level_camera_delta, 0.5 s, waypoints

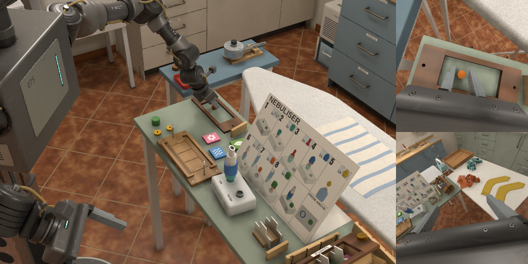R -161 742 532, 83 56 -1, -2 2 -100, 110. L 57 1185 1577, 42 87 27, 54 0 -84, 30. Camera 1213, -1 65 76, 100 1 0

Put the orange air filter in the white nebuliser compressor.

R500500499 L500485500500501500482
